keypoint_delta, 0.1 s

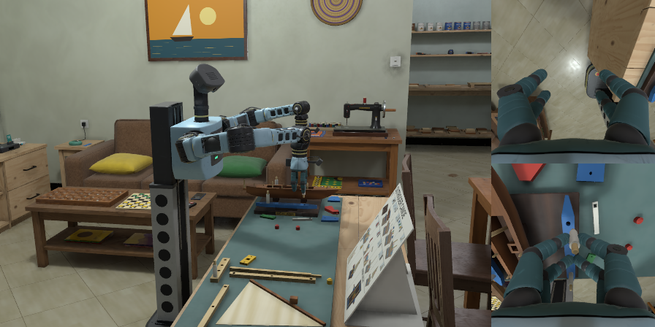R 203 566 1959, -1 100 -1, -23 -1 -97, 8, tips 19 -11 131, 19 13 131, -19 7 128, -19 -6 128. L 266 527 2475, 0 100 0, -20 0 -98, 74, tips 19 45 131, 19 -45 131, -19 -45 131, -19 45 131. Base. Camera 687, 0 23 97, 100 2 0

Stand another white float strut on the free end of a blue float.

R504512508501501495505501510t500508497i500487495m500496499r500504498 L500500500499500495500500504t500500501i500500500m500499500r500500500 B500500500
